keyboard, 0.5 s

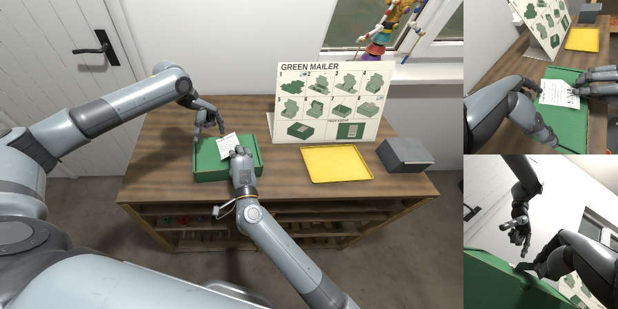R 6 519 407, -15 43 89, 3 -90 44, 0, tips 16 40 123, 24 50 125, 6 51 124, -13 49 120. L -77 496 473, 5 90 -44, -65 -30 -70, 63, tips 17 8 123, 28 -100 125, 6 -44 75, -13 -40 67. Base. Head 15 52. Camera 1405, 0 79 62, 100 0 0

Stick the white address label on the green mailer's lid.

L> d22 f30 s5 x1
